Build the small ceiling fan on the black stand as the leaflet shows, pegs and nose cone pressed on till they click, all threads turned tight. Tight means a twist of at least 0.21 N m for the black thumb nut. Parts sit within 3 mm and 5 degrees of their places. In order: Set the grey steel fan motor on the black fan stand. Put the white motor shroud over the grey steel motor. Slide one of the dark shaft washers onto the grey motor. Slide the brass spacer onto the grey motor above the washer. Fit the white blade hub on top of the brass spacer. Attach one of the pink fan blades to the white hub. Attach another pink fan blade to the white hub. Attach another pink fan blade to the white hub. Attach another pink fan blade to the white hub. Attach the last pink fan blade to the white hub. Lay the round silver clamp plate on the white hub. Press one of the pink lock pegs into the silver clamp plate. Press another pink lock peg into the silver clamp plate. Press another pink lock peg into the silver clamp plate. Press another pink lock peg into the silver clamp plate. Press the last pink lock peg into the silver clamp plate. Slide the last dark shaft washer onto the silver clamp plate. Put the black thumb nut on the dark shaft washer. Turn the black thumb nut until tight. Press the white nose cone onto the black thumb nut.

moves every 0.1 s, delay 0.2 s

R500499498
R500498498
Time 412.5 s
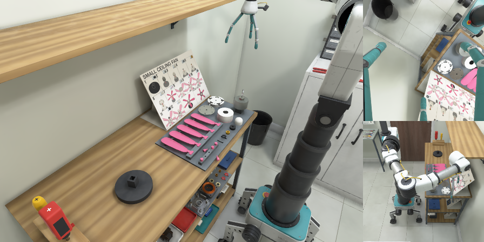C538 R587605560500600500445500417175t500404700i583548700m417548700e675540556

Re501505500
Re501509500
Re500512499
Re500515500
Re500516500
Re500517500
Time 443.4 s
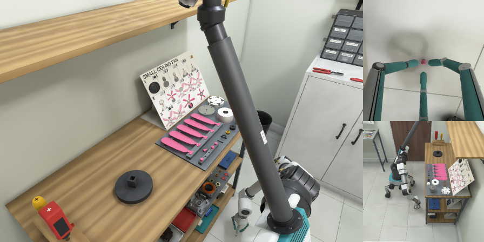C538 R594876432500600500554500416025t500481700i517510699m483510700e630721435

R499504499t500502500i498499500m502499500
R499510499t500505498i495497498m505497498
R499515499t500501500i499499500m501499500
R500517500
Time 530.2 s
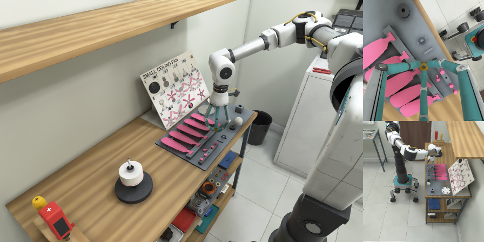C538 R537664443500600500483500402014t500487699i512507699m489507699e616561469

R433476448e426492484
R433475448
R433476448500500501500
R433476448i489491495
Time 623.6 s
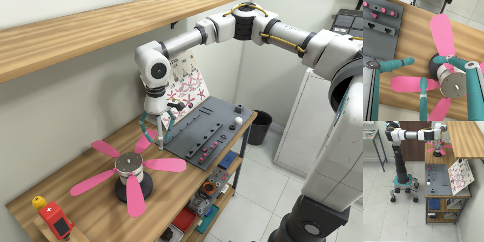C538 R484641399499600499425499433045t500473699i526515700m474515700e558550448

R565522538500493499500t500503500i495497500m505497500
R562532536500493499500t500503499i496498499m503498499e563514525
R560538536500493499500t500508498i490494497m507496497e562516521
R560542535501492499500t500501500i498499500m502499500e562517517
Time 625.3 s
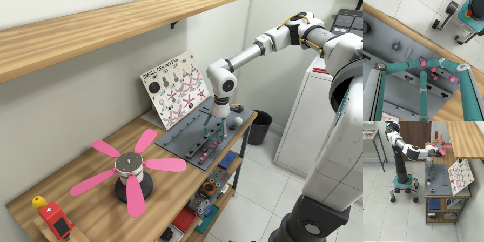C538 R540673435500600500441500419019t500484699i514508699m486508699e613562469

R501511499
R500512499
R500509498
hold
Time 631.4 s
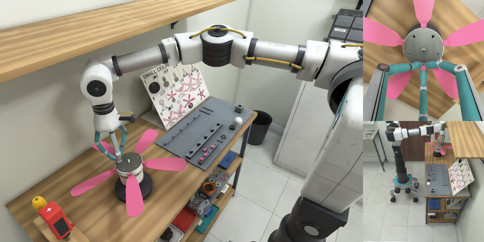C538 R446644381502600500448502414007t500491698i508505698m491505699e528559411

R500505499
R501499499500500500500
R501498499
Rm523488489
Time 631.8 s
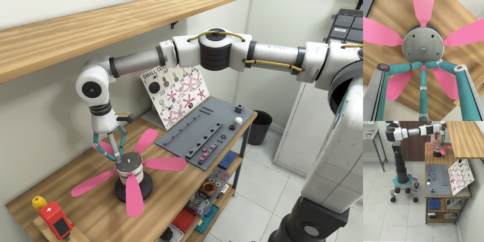C538 R446645381504600500448503414007t500491698i508505698m491505699e527560409

hold
hold
hold
Rt500519493i472486486m530484484
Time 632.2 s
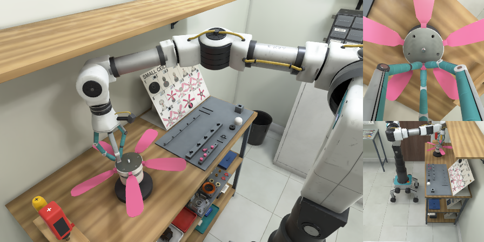C538 R446644381504600500448502414007t500491698i508505698m491505699e527560409

Rt500522491i468484483m534482481
R500501498i468483483
R500503498t500522491
R500505498
R501507499
R501508499
R501509499
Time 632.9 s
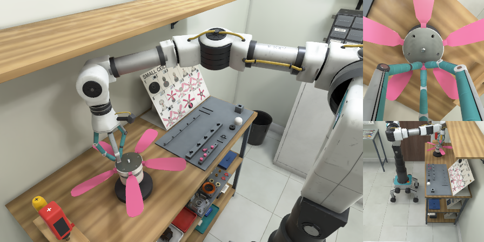C538 R446645381504600500448502414006t500491698i508505698m491505699e527560409

R500509499
R501511499
R501512498i467484483
R501513498
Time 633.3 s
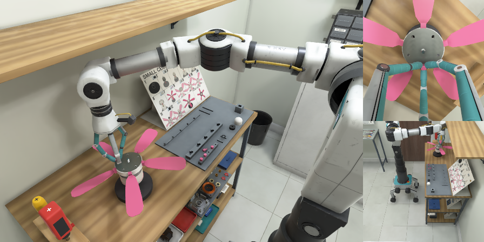C538 R446646381503600500448502414006t500491698i508505698m491506699e527561409

R501515499t500523490i469482483m532481483
R502516499
R500499498
hold
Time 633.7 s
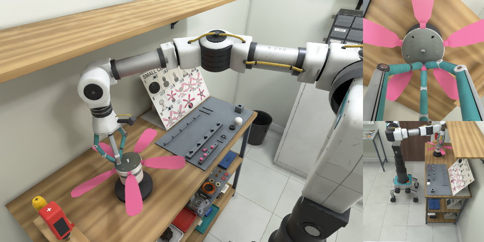C538 R446647381503600500448502414006t500492697i508505698m491506698e527562409

hold
hold
hold
hold
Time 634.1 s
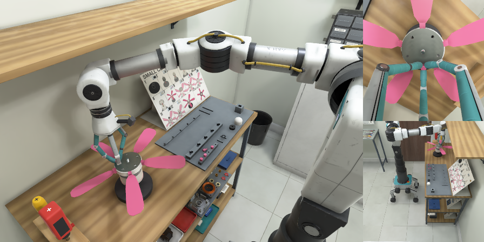C538 R446647381504600500448502414006t500491697i508504698m491505698e527562408

R501499499t500522491i470483484m530482484
R502498499501499500500t500511496i485492494m515491494
Rt500499500i500500501m500500501
Ri501500500m499501500
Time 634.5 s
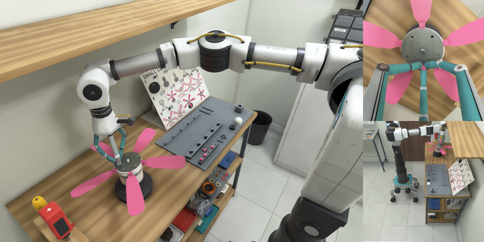C538 R446647380504600500448502414006t500491697i508504698m491505698e527561409

R500499499500500500500t500499500i501501500m499501500
Rt500499499m499501499
Ri500500499
hold
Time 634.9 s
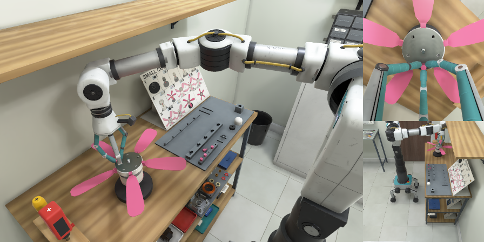C538 R446647381504600501449503414011t500488698i511506699m489506699e527561409

R501498498
R502491499t500501500
R505484501
R517481507500501500500
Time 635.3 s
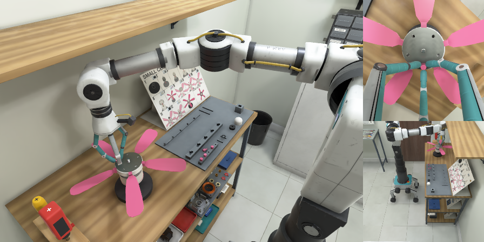C538 R446647381504600500449502414013t500487697i511506698m489507698e527561409

R533483514t500500501i500501500m499500500
R551489524500502501500t500498502i502502501m498501501
R563493530500502501500t500497502i503502501m498501501
R571497533t500497501m498501501
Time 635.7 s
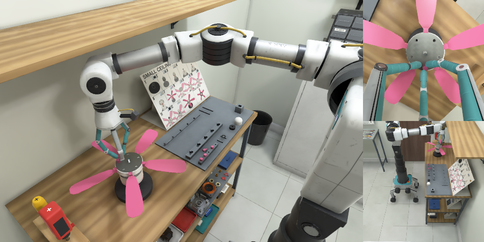C538 R450642382504600501448503414012t500488697i511506698m489507698e530557415

R573498533500502500500
R574499533500502500500
R574499533t500499500
R574499533499502500500
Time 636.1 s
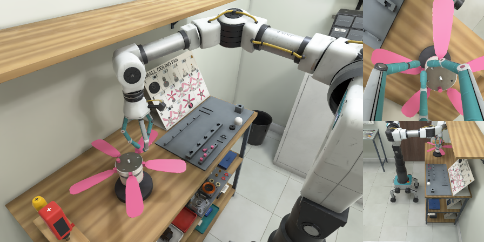C538 R473641395502600501446502416018t500485699i513508699m486508699e549551441

R573501533
R570507532500502500500
R566517532500502499500e563504532
R561529531500502499500e558509526
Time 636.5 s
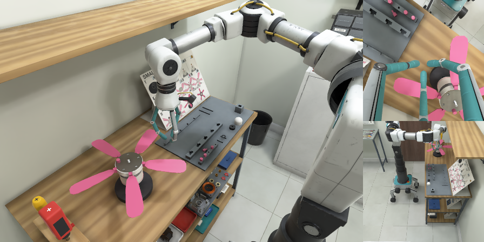C538 R493641405501600500445501417019t500484699i513508699m486508700e565549453

R557539531500502500500
R555546530500502500500
R554549530500502500500
R551548527
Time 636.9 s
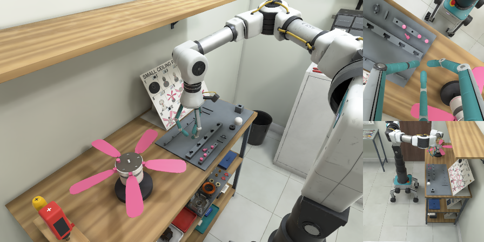C538 R513648416500600500443500418019t500484699i513508699m486508700e584551462

R545546524500501500500
R536539518
R526530512
R516518506
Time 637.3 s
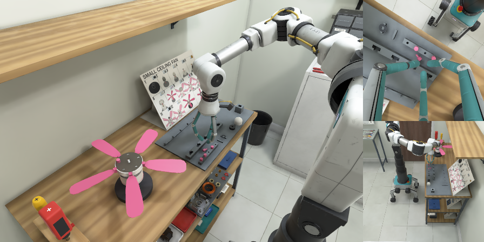C538 R529664426500600500442500419019t500484699i513508699m486508700e600559467

hold
hold
hold
R500499499
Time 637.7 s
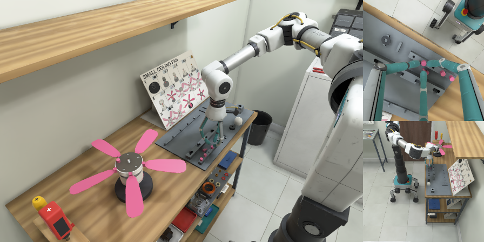C538 R535672429500600500441500419019t500484699i513508699m486508700e606563468

hold
R500500499
R500503498
R499508498
R499512498e498505500
R499513498e497503500
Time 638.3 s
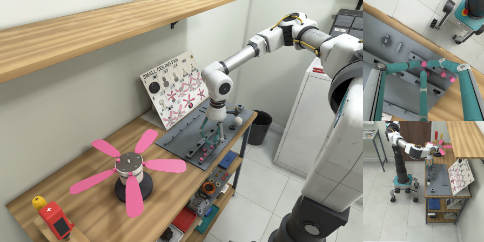C538 R536673429500600500441500419019t500484699i513508699m486508700e606563468

R500509499
hold
hold
hold
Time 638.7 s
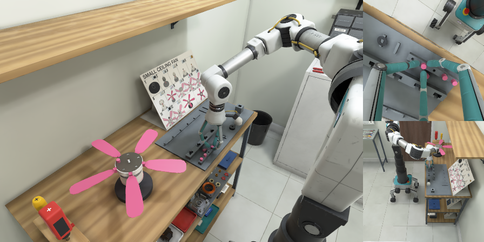C538 R535677429500600500442500419019t500484699i513508699m486508700e604564468

R500499498
hold
Rt500502500i499499500m502499500
Rt500504500i497498500m504497500
Rm504497500
Rt500504500i497498500m504497500
Rt500504500i497498500m505498500
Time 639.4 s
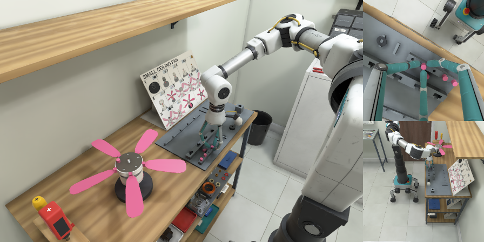C538 R535677429500600500441500419015t500486699i512507699m488507700e604564468

Rt500499500i501500500m501500499
Rt500503498i495497498m506497497
Rt500507497i489494496m510494495
Rt500511496i486493494m514492494
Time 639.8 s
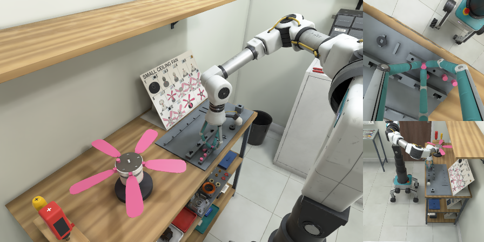C538 R535677429500600500441500419011t500488699i511506699m491505700e604564468

Rt500510497i487493495
hold
Rt500509497
hold
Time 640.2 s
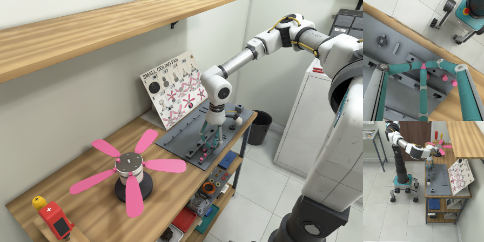C538 R535677429500600500441500419007t500490698i510505699m492504699e604564468

hold
R500495499
R500490499
R499484498
R497479497500501500500
R490471492500502500500
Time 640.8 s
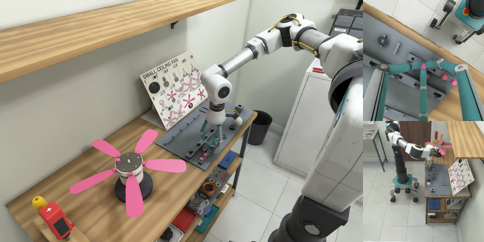C538 R535675429500600500441500419007t500490698i510505699m492505699e604564468

R481463487500504500500
R468455480500505500500
R458449474500507500500e463479494
R451446470499508500500
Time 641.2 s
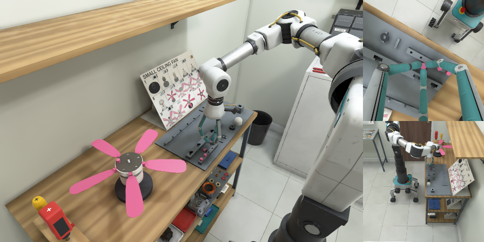C538 R532666427500600500439500420007t500490698i510505699m492504699e604561468

R449444468499508500500
R448445467499508500500
R447448467499508500500e452476481
R443460465499508500500
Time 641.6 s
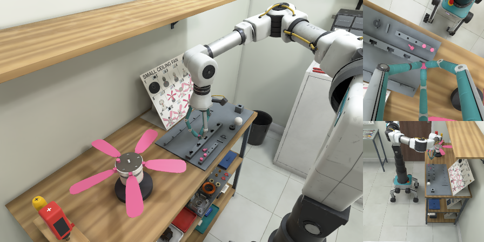C538 R517650418500600499433499426007t500490698i510505699m492504699e590554465

R438472463500508500500
R433485460500508500500i487492495m514494495
R430493459500509501500
R429497458499509501500
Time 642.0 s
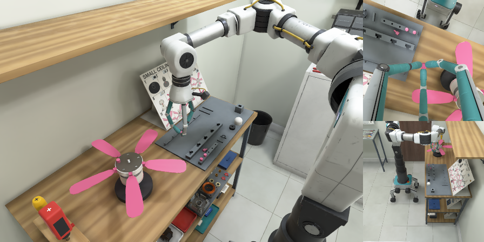C538 R496637406501600499426499433007t500490698i510505699m492505699e568547454

R430499459499509501500
R434501461499508501500
R441504465500507501500
R459509475
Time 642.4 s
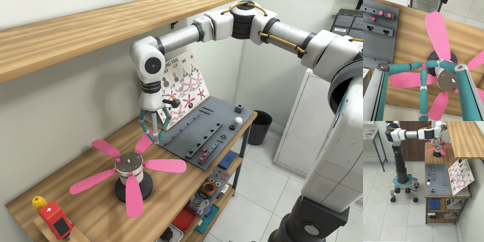C538 R476637394501600498420499440007t500490698i510505699m492505699e553549444

R476514484
R490513493
hold
R500503499
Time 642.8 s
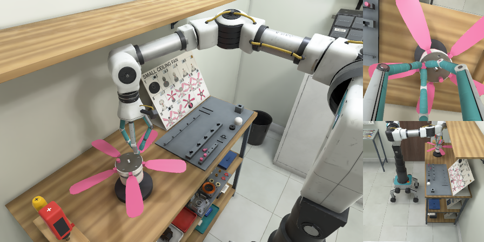C538 R463640386500600498417499444007t500490698i510505699m492505699e540552431

hold
hold
Rt500510497i483492493m515491494
R500500499499500500500t500514495i478489490m520488491
